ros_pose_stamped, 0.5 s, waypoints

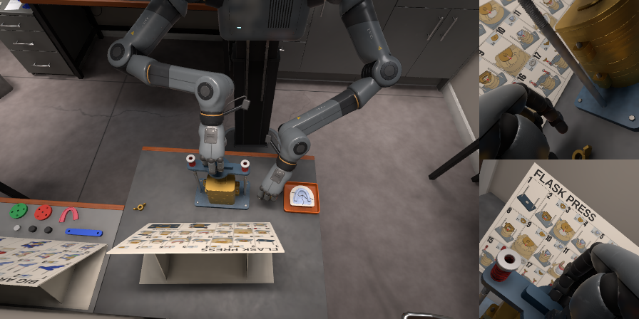R 542 -137 231, 2 0 -100, 100 -8 2, 8, tips 17 33 123, 24 58 124, 6 57 124, -14 43 56. L 555 24 52, 0 0 -100, -84 55 0, 21, tips 17 -20 124, 26 -72 125, 6 -44 75, -13 -40 66. Base. Camera 931 -74 926, -50 0 -86, 0 100 0
right_pose: {position: {x: 0.5422, y: -0.1367, z: 0.2308}, orientation: {x: 0.734, y: 0.679, z: 0.006, w: 0.007}}
right_gripper: {position: 0.0082}
right_thumb: {thumb_x: 0.0168, thumb_y: 0.0329, thumb_z: 0.1230}
right_index: {index_x: 0.0245, index_y: 0.0579, index_z: 0.1241}
right_middle: {middle_x: 0.0056, middle_y: 0.0574, middle_z: 0.1245}
right_ring: {ring_x: -0.0135, ring_y: 0.0427, ring_z: 0.0563}
left_pose: {position: {x: 0.5555, y: 0.0237, z: 0.0518}, orientation: {x: -0.476, y: 0.880, z: 0.002, w: 0.000}}
left_gripper: {position: 0.0213}
left_thumb: {thumb_x: 0.0167, thumb_y: -0.0201, thumb_z: 0.1236}
left_index: {index_x: 0.0258, index_y: -0.0719, index_z: 0.1251}
left_middle: {middle_x: 0.0056, middle_y: -0.0438, middle_z: 0.0753}
left_ring: {ring_x: -0.0131, ring_y: -0.0402, ring_z: 0.0665}
base: {forward: 0.0000, left: 0.0000, turn_left: 0.000}

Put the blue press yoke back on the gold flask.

right_pose: {position: {x: 0.5442, y: -0.1359, z: 0.2279}, orientation: {x: 0.734, y: 0.679, z: 0.009, w: 0.009}}
right_gripper: {position: 0.0000}
right_thumb: {thumb_x: 0.0199, thumb_y: 0.0577, thumb_z: 0.1132}
right_index: {index_x: 0.0236, index_y: 0.0456, index_z: 0.1193}
right_middle: {middle_x: 0.0056, middle_y: 0.0445, middle_z: 0.1176}
right_ring: {ring_x: -0.0134, ring_y: 0.0428, ring_z: 0.0564}
left_pose: {position: {x: 0.5544, y: 0.0244, z: 0.0469}, orientation: {x: -0.475, y: 0.880, z: 0.002, w: 0.001}}
left_gripper: {position: 0.0211}
left_thumb: {thumb_x: 0.0167, thumb_y: -0.0203, thumb_z: 0.1236}
left_index: {index_x: 0.0259, index_y: -0.0729, index_z: 0.1254}
left_middle: {middle_x: 0.0056, middle_y: -0.0439, middle_z: 0.0758}
left_ring: {ring_x: -0.0130, ring_y: -0.0402, ring_z: 0.0664}
base: {forward: 0.0000, left: 0.0000, turn_left: -0.001}
